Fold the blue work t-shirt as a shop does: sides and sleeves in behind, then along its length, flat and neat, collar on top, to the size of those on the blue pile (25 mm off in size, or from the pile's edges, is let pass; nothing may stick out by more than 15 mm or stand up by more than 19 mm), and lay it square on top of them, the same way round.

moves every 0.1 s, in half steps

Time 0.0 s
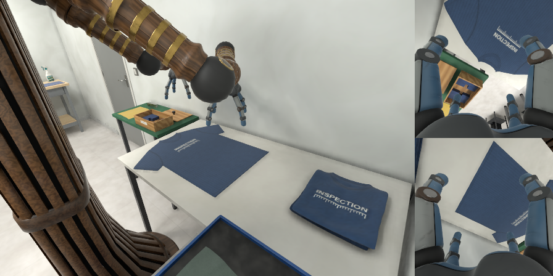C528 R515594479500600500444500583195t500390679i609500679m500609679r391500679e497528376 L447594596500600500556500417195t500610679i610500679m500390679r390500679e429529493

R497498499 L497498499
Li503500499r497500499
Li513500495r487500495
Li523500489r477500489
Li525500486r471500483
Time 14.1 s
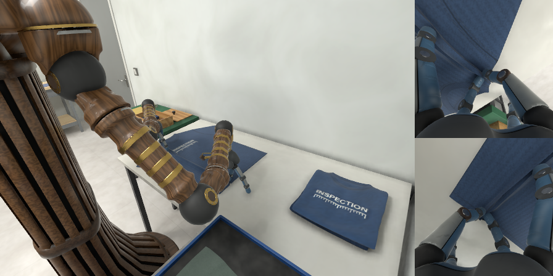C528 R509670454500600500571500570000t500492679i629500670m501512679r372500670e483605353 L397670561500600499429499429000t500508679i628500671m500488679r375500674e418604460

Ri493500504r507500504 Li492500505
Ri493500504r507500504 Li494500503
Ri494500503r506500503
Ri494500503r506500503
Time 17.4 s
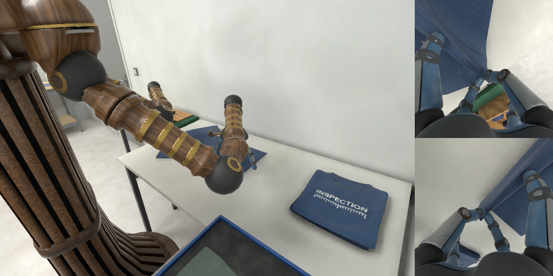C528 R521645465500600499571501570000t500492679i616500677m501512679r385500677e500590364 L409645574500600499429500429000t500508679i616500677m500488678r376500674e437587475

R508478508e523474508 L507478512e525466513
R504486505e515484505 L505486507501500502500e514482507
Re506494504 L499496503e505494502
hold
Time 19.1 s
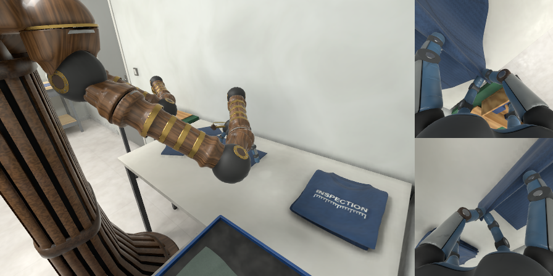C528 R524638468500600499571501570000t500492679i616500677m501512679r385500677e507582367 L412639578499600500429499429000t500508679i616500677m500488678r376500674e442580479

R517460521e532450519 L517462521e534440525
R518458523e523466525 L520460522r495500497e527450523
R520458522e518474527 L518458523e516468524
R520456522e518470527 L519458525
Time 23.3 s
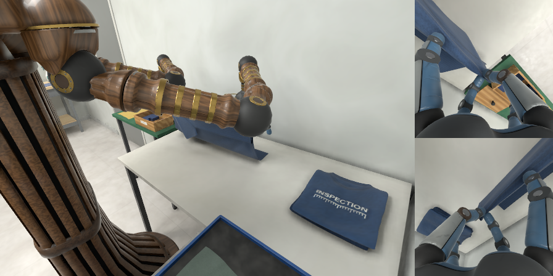C528 R539609480501600500571499570000t500492679i616500677m501512679r385500677e521554377 L428610590500600500429501429000t500508679i616500677m500488679r371500671e454553490

R488504472e502490473 L488506472
R488504470502500499500e497502473 L488506472
R486504471 L487506473500500500500
R484504472502500499500 L484506472501500497500
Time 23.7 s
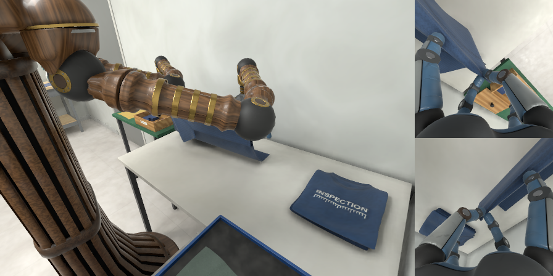C528 R537611473502600502571498570000t500492679i616500677m501512679r385500677e521554370 L425611584501600501429502429000t500508679i616500677m500488679r371500671e453555484

R482506473 L480508474
R478508474501500497500 L478510474502500499500e497508482
R477510477 L477512477502500499500e499506481
R477514477501500497500 L477512477501500497500
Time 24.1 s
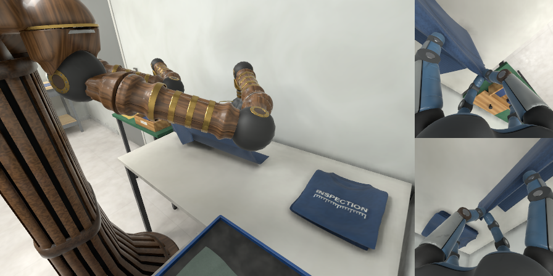C528 R534613468503600503571496570000t500492679i616500677m501512679r385500677e519557363 L422613578502600503429504429000t500508679i616500677m500488679r371500671e453557478

R477516477 L477516477501500497500
R476518478502500499500 L476520478501500497500
R477520475503500497500e488514470 L476524478503500497500
R475524476503500497500 L475526476
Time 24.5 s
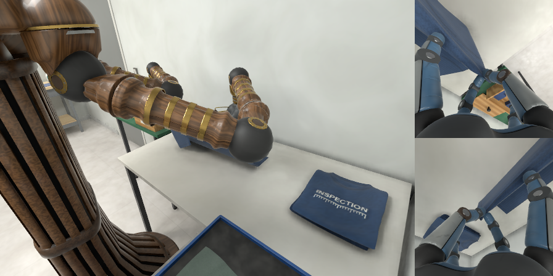C528 R529618463505600505571493570000t500492679i616500677m501512679r385500677e516561356 L417618573505600505429507430000t500508679i616500677m500488679r371500671e451560474

R475526476503500497500 L475526476502500499500
R475530476 L476530478503500497500
R477532477503500497500 L476532478503500497500
R476532478 L476534478503500497500
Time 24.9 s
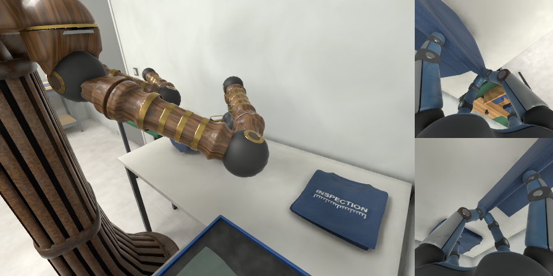C528 R524625457507599507571490570000t500492679i616500677m501512679r385500677e512566349 L412625568507600507429510430000t500508679i616500677m500488679r371500671e449565468

R473532477504500498500 L475534476503500497500
R475534476503500497500 L475536476503500497500e490514476
R475536476503500497500 L475536476
R475532476503500497500e479514470 L474534478504500498500
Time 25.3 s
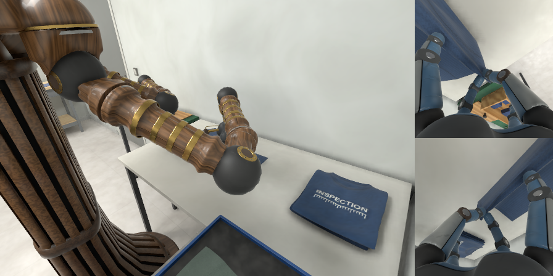C528 R519632452509599509571487570000t500492679i616500677m501512679r385500677e506572342 L408633562509599509430513430001t500508679i616500677m500488679r371500671e446569463

R475532476 L474532478503500497500
R476530478503500497500 L474532478503500497500
R474530478 L474532478
R473528477501500497500 L475530476501500497500
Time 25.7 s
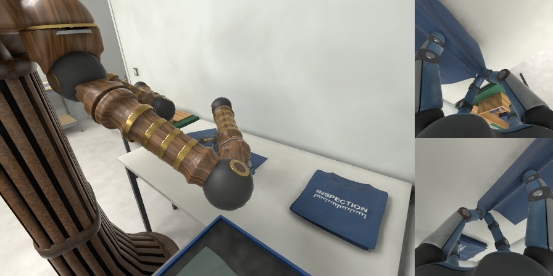C528 R514640447512599511570484569000t500493679i616500677m501512679r385500677e501576336 L402640558511599511430515430001t500508679i616500677m500488679r371500671e443573458

R475528476503500497500 L476530478503500497500
R476528478 L476530478
R476528478502500499500 L476528478503500497500
R476528478503500497500 L476528480
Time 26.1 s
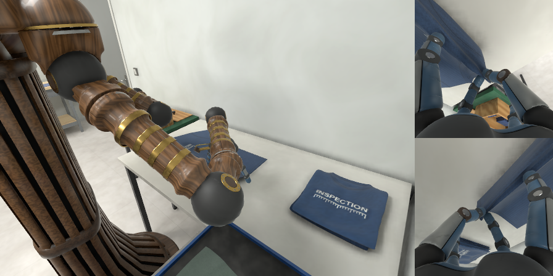C528 R509646442513598513570482569000t500493679i616500677m501512679r385500677e494579329 L398647553513598513430519431001t500508679i616500677m500488679r371500671e440576454

R476528478 L476528480501500497500
R476526480 L476528480502500499500
R478526479502500499500 L477526481504500498500
R478526479503500497500 L479526481e495500487
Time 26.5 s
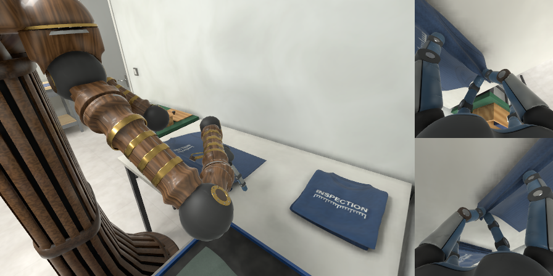C528 R505652438515598514570480569000t500493679i616500677m501512679r385500677e488581324 L394652549514598515430520431001t500508679i616500677m500488679r371500671e437579450

R479524481 L479526481501500497500e496502491
R480522482501500497500 L480524482501500497500
R480522484502500499500 L479524485
R480522482502500499500 L480522484502498499500
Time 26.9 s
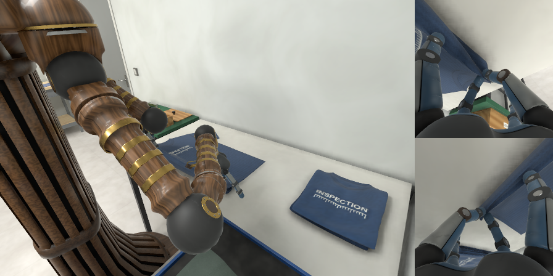C528 R500658434516597516569477568000t500493679i616500677m501512679r385500677e483583319 L389659544516597516431522431000t500508679i616500677m500488679r371500671e435580448

R482520482 L480522484
R482520484501500497500 L482520484501500497500
R483518485 L483520485
R484516487502500499500 L484518487502500499500
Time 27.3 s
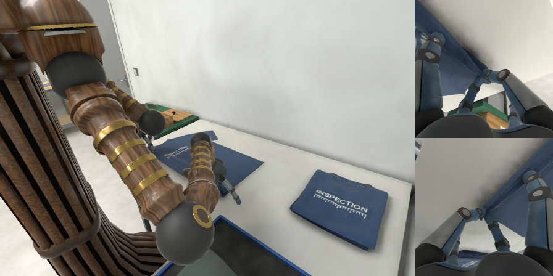C528 R497663430518597517569475568000t500493679i616500677m501512679r385500677e479584315 L386663541517597517431524431000t500508679i616500677m500488679r371500671e433582446

R486516488 L484518487502500499500
R486514488502500499500 L486516488
R487512490 L488514492
L491508495
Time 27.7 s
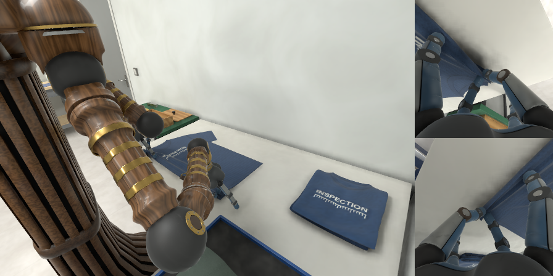C528 R494666428518597518569474568000t500493679i616500677m501512679r385500677e476584312 L383667539518597518431525432000t500508679i616500677m500488679r371500671e432583444

hold
hold
R497500499
hold
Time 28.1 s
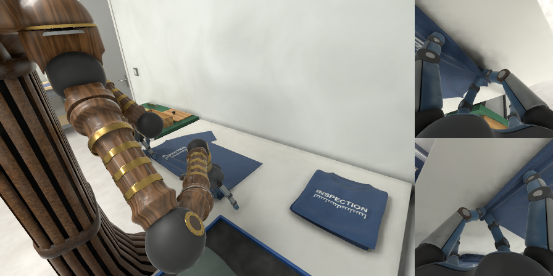C528 R494667428518597518569474568000t500493679i616500677m501512679r385500677e475584312 L383667538517597518431525432000t500508679i616500677m500488679r371500671e432583444

hold
L498500501
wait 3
Rt500519486i503500499m499470478r497500498 Lt500480486i502500499m500529480r498500499
Rt500501495i514500492m499490490r485500492 Lt500499495i514500492m500509491r495500496
Rt500482499i524500486m499514498r476500485 Lt500518499i522500487m500486499r487500490
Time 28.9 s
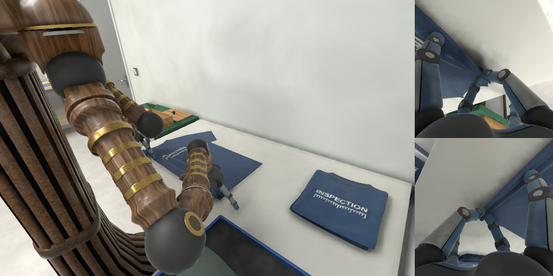C528 R494667427518597518569474568000t500492678i619500676m501511678r381500675e475584312 L383667538517597518431525432001t500509679i619500676m500489678r370500671e432583444

Rt500476501i520500488m499523501r478500486 Lt500525502i519500489m500477501r487500490
Rt500478500i516500489m499528503r484500489 Lt500521500i516500489m500472503r487500490
Rt500486501i507500494m500517503r490500493 Lt500514501i511500491m500483503r494500495
Rm500506501r494500495 Lt500505500m500494501r495500496
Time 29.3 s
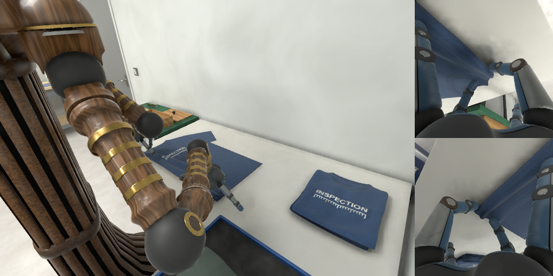C528 R494667427518597518569474568048t500467678i641500662m500535678r356500660e475584312 L383667538517597518431525432048t500533678i641500662m500465678r358500662e432583444

Rt500498501i505500496 Lt500502501r496500496
Rm500499500r498500498 Li505500496
Ri505500496r497500497 Lr497500497
Lr497500497
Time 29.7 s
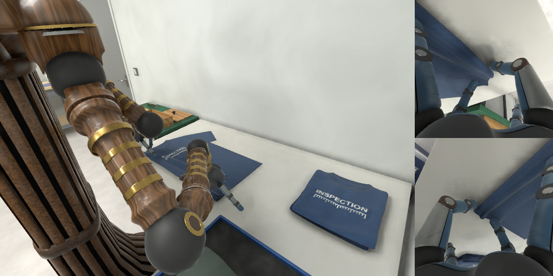C528 R494667427518597518569474568050t500465679i645500658m500535679r357500660e475584312 L383667538517597518431525432051t500535679i645500659m500465679r358500661e432583444

Li501500499r497500497
R496496502 L498496501r497500497
R496490500498500501500r496500496 L498492501r497500497
R497486499496500502500i502500498 L496488500498500501500r497500497
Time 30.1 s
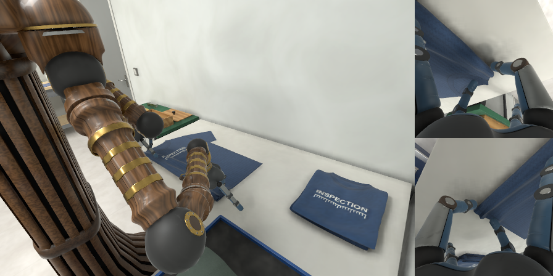C528 R494666427518597518569475568050t500465679i644500659m500535679r357500660e476584312 L383667538517597518431525432051t500535679i646500657m500465679r359500662e432583444

R497484499497500503500 L496484500497500503500
R498480501497500503500 L497482499495500504500r497500497
R498478501495500504500 L497482499495500504500r494500494
R498480501495500504500i503500497 L496480502495500504500
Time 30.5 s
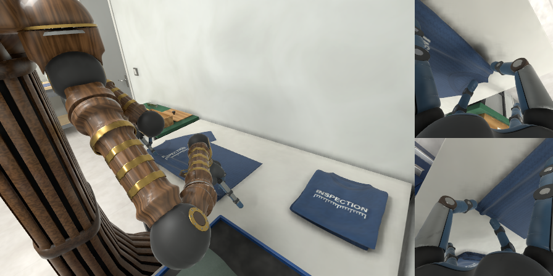C528 R494663427515598515569479569050t500465679i644500660m500535679r357500660e478582313 L383663538514598515431521431051t500535679i646500657m500465679r361500663e433582444

R496480502495500504500 L499480503r493500494
R498480501494500502500 L498482501496500502500
R498480501496500502500 L498482501495500504500r497500497
R498482501497500503500 L498482501r497500497
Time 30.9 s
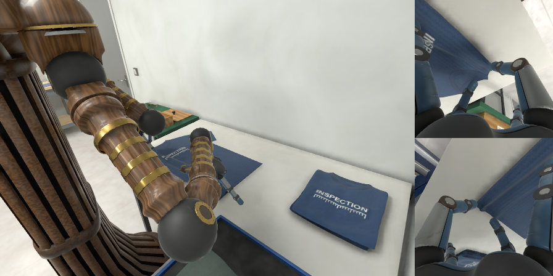C528 R494659427513598512570483569050t500465679i644500660m500535679r357500660e481581315 L383659538512599512430517430051t500535679i646500657m500465679r356500659e434581445

R498484501 L498486501496500502500
R498488501498500501500 L498492501r495500496
L496496502
hold
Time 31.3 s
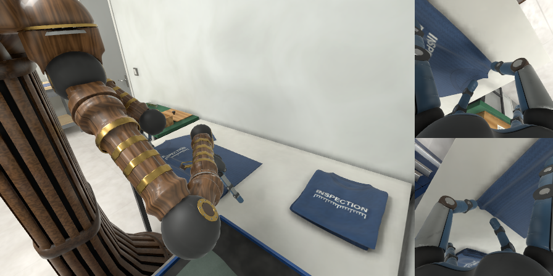C528 R494656427511599511570484569050t500465679i644500660m500535679r357500660e482581316 L383656538511599511430515430051t500535679i646500657m500465679r355500658e434581446

Lr499500499
hold
R502496506 L505498507
R513492516499500503500e522496521 L516494517499500503500
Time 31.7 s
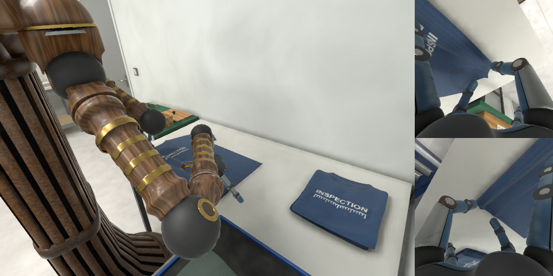C528 R494656428511599511570484569050t500465679i644500660m500535679r357500660e483581316 L383656538511599511430515430051t500535679i646500657m500465679r354500657e435581446

R524490527497500503500 L524492527497500503500
R530490535497500503500 L529490533497500503500e515488520
R531490539497500503500 L533490536497500503500
R536488539496500502500 L538492538497500503500
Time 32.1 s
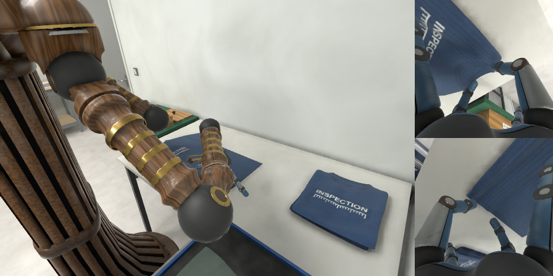C528 R501654434508599509571488570050t500465679i644500660m500535679r357500660e490580324 L390654545508599508430512430051t500535679i646500657m500465679r354500657e437579450

R539490542496500502500 L541492541496500502500
R541492546495500504500 L543492545496500502500
R542494549 L546496548497500503500
R545496551496500502500 L549498549497500503500e516488532
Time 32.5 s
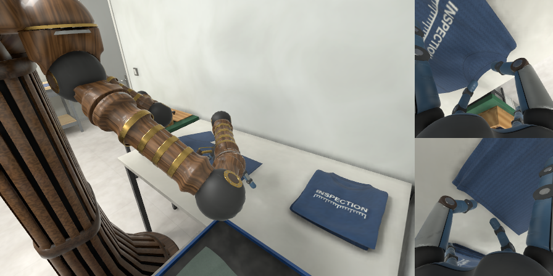C528 R510653444505600506571492570050t500465679i644500660m500535679r357500660e498580337 L400653554505600505429507430051t500535679i646500657m500465679r354500657e440578457

R548500552496500502500 L549500549497500503500e515486537
R551502555497500503500 L552504552497500503500e513490540
R551506555497500503500 L553508554497500503500e511494541
R551508555496500502500 L553510554497500503500e510494544
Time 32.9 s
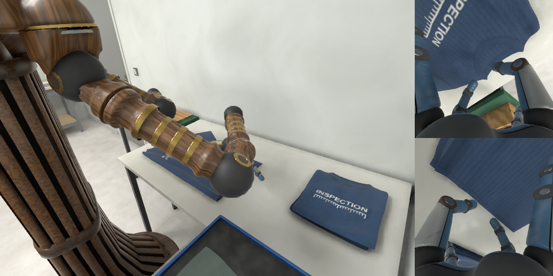C528 R522654456502600502571497570050t500465679i644500660m500535679r357500660e505579351 L412654566502600502429503429051t500535679i646500657m500465679r354500657e443575466

R548512552496500502500 L551514550e507494543
R543514547 L545516546498500501500
R537516543500500500500 L539518540498500501500
R533518536e512494549 L533520536
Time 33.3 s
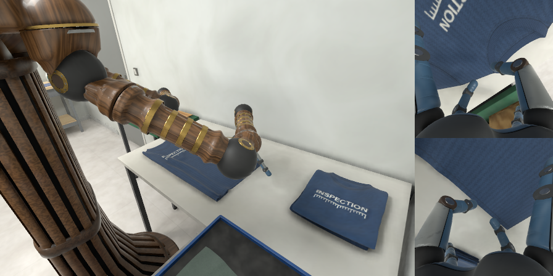C528 R531657465500600500571500570050t500465679i644500660m500535679r357500660e509577365 L422657575500600500429499429051t500535679i646500657m500465679r354500657e445575475

R527524528 L527526528
R519532520 L520532522
R514536518 L514536518
R512536514 L511538515
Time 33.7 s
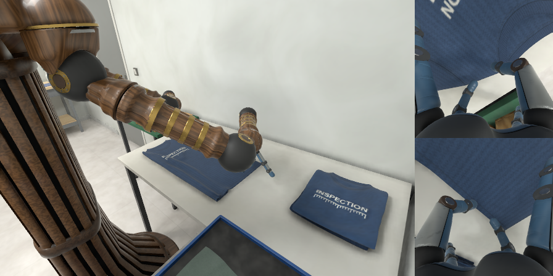C528 R538665471500600500571500570050t500465679i644500660m500535679r357500660e510578372 L428665581500600500429499429051t500535679i646500657m500465679r354500657e443577480

R506528510 L508530510
R502514504 L502516504e499502509
R498506501 L498506501
R497504499 L497504499500500500500
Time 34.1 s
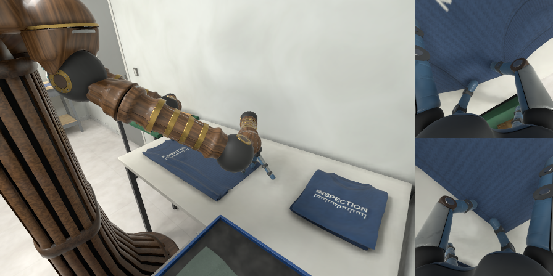C528 R539669473500600500571500570050t500465679i644500660m500535679r357500660e509580374 L429669583500600500429500429051t500535679i646500657m500465679r354500657e443578481

R497504499 L497506499
R497504499 L497506499
R497504499 L497506499
hold
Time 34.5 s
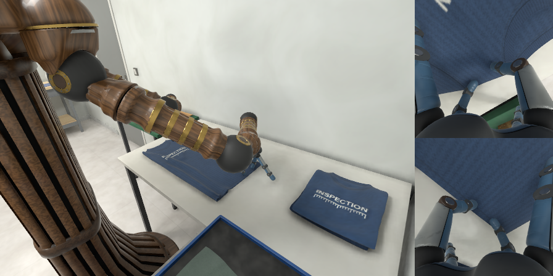C528 R539670473500600500571500570050t500466678i644500660m500535679r357500660e509580374 L429670582500600500429500429050t500534679i646500657m500465679r354500657e443578481

Lm499500500
R496502502
hold
Rt500499501 Lt500501500
Rt500503500i502500498m500497500r497500498 Lt500496500m500503501
Rt500504500m500496500 Lt500495500m500504500
Rt500504500m500496500
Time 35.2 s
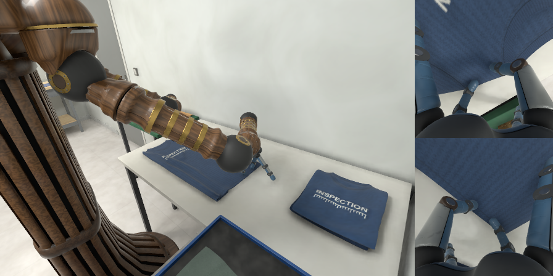C528 R539670473500600500571500570045t500468678i643500660m500533679r355500659e509580374 L430670582499600500429499429044t500531679i646500657m500468678r354500657e443578481

Rt500504500m500496500 Lt500496500m500504500
Rt500504501m500496501 Lt500496501m500504501
Rt500504501m500496501
Rt500504500m500496500 Lt500496501m500504501
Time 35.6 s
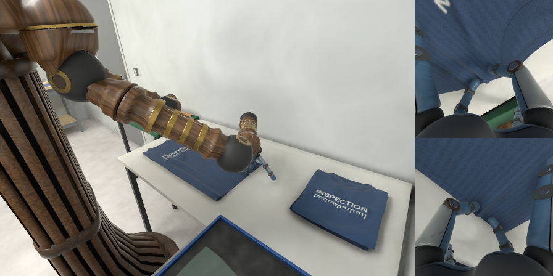C528 R539670473500600500571500570035t500473679i643500661m500528679r354500658e509580374 L429670582499600500429499429034t500526679i646500657m500472679r354500657e443578481

Rt500505500m500495500 Lt500495500m500505500
Rt500505500m500495500 Lt500495500m500505500
Rt500504500m500495500 Lt500495500m500505500
Rt500504500m500495500 Lt500496500m500504500
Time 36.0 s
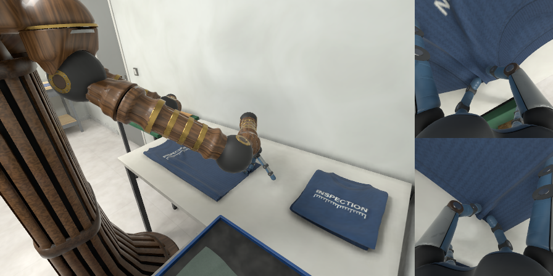C528 R539670473500600500571500570024t500479679i643500661m500523679r354500658e509580374 L430670582499600500429499429022t500520679i646500657m500478678r354500657e443578481

Rt500504500m500495500 Lt500496500m500504500
Rt500504500m500495500 Lt500496500m500504500
Rt500504500m500496500 Lt500496500m500504500
Rt500504500m500496500 Lt500496500m500504500
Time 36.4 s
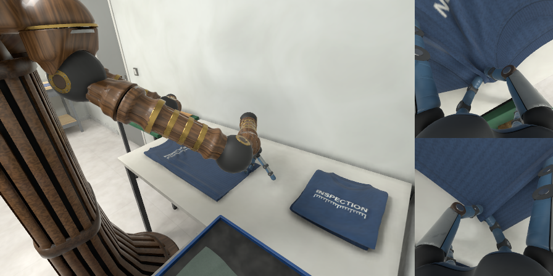C528 R539670473500600500571500570013t500484678i643500661m500517678r354500658e509581374 L430670582500600500429499429012t500514678i646500657m500483678r354500657e443578481

Rt500504500m500496500 Lt500496501m500504501
Rt500504501m500496501 L496504502t500496501m500504501
Rt500504501m500496501 Lt500496500m500504500
Rt500504500m500496500 Lt500494500m499506500
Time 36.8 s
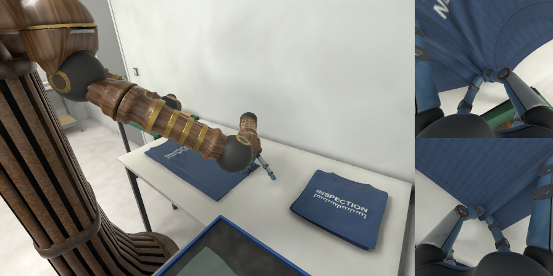C528 R539670473500600500571500570004t500489679i643500661m500512679r354500658e509580374 L430670582500600500429500429004t500510679i646500657m501486679r354500657e443578482

Rt500505500m500494500 Lt500494499m499506499
Rt500506499m500493500 Lt500497499m499503499
Rt500503498m500496498 Lt500488493i496500503m499517490r504500503
R497506499498500501500t500515492i501500499m500481489r504500504 Lt500479486i493500506m499529480r507500506
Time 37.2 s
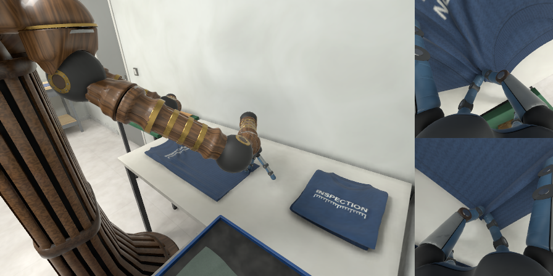C528 R539669473500600500571499570001t500490681i643500661m500510681r354500658e509580374 L430670582500600500429500429000t500508680i645500658m501488680r355500658e443578482

Rt500524485i497500502m500469478r508500506 Lt500474483i492500506m499536474r508500506
Rt500528482i493500505m500463473 Li492500506r508500506
Ri492500506r508500506 Li492500506r508500506
Ri495500504r508500506 Li492500505r508500505
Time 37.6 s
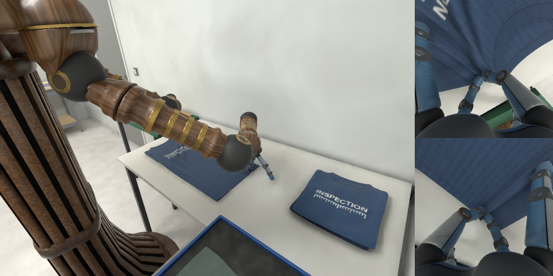C528 R539670473500600500571500570000t500491680i634500667m501510680r362500664e509580375 L429670582500600500429500429000t500507680i637500665m501488679r363500665e443578482

Ri498500501r508500505 Li492500505r508500505
Rr508500505 Li492500505r508500505
Rr508500505 Li492500505r508500505
Ri502500499r508500505 Li492500505r508500505
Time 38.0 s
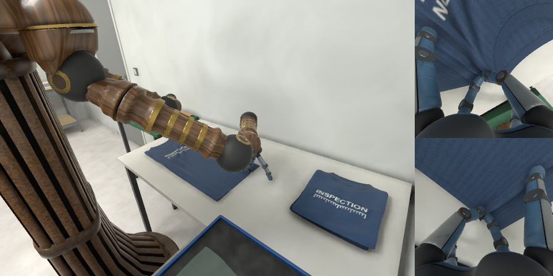C528 R539670473500600500571500570000t500491680i625500673m501510680r372500670e509580375 L429670582500600500429500429000t500507680i626500672m501488680r373500671e443578482

Rr508500505 Li491500504r509500504
Rr509500504 Li492500504r508500504
Rr507500503 Lr506500503
Rr505500502
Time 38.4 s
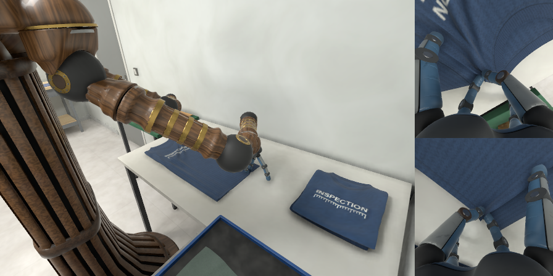C528 R539670473500600500571500570000t500491680i628500672m501510680r381500675e509580375 L429670582500600500429500429000t500507680i618500676m501488680r382500676e443578482

hold
hold
Rr501500501 Li499500500
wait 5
R494496496498500501500 L491498495498500501500
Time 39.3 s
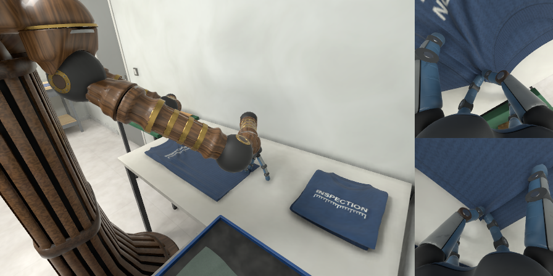C528 R539670473500600500571500570000t500491680i628500672m501510680r384500677e509580375 L429670582500600500429500429000t500507680i615500677m501488680r384500677e443578482

R489488489e506492498 L487490490
R486482486497500503500 L485484489497500503500
R485476485 L484478487497500503500
R485474485497500503500 L481476486497500503500
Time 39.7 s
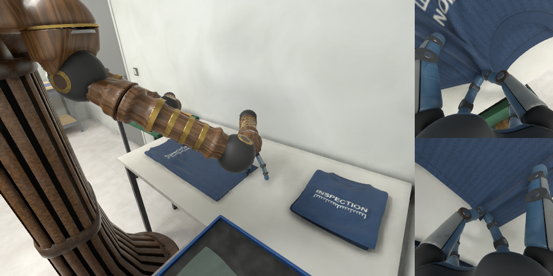C528 R536666470498600498571503570000t500491680i628500671m501510680r384500677e510579372 L427666580498600498429497429000t500507680i615500677m501489680r384500677e443578480

R482474484495500504500 L480476484495500504500
R480474482495500504500 L480476484495500504500
R480474482495500504500 L480476482
R478472479495500504500 L475474482497500503500e507488495
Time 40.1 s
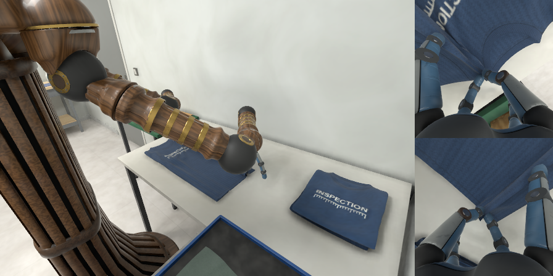C528 R532660466495600495571507570000t500491680i628500671m501510680r384500677e510577369 L422661576495600496429494429000t500507680i615500677m501489680r384500677e444576478

R477472477495500504500 L474472480495500504500
R477472477 L476472478495500504500
R476470478495500504500e506486489 L476472478495500504500
R473470477495500504500 L475472476495500504500
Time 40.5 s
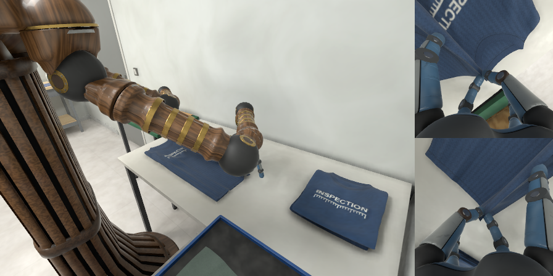C528 R527654460493599493571510570000t500491680i628500671m501510680r384500677e510576364 L417654571493599493430490430000t500507680i615500677m501489680r384500677e445574475

R472470475495500504500 L471472477495500504500
R471470473495500504500 L470470476495500504500
R474468474495500504500 L472470475495500504500
R472468475495500504500 L470470474495500504500
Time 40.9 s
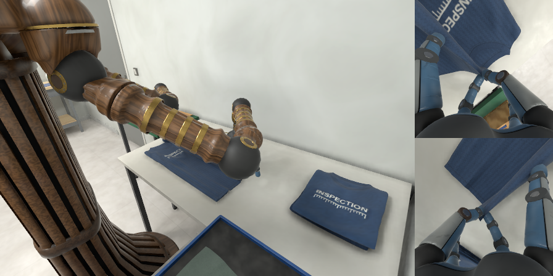C528 R521647455490599490570514570000t500491680i628500671m501510680r384500677e510574359 L411648565490599490430486430000t500507680i615500677m501489680r384500677e445573472

R471468473495500504500 L470470474495500504500
R471468473496500506500e505484485 L470470474495500504500e506488493
R471466473495500504500e515466485 L471470473495500504500
R471466473495500504500e519454483 L471468473495500504500
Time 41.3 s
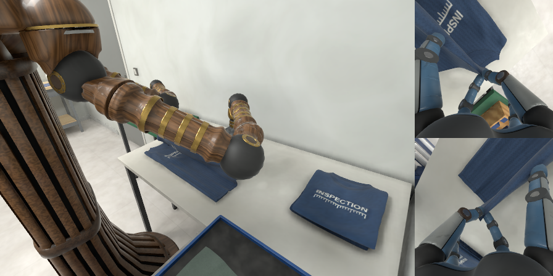C528 R515640448488598487570517569000t500491680i628500671m501510680r384500677e511570354 L405641559487598488430482431000t500507680i615500677m501489680r384500677e446571469

R470466474495500504500e515460485 L471468473495500504500
R471466473495500504500e514458486 L470468476495500504500
R471468473495500504500e515452485 L470468476e513472499
R472466475495500504500e511460485 L472466475497500503500e522452500
